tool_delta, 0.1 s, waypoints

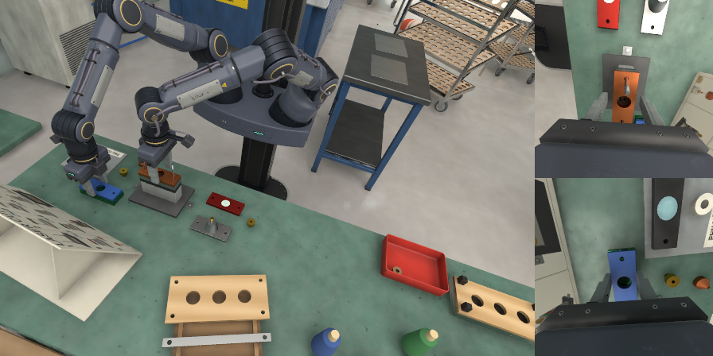R -392 743 590, 0 100 1, 32 -1 95, 43. L -201 662 601, 1 100 0, -31 1 -95, 58. Base. Camera 1576, 11 73 68, 99 -16 0

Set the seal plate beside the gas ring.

R499500507500500500490 L501500510500500500500 B501501500
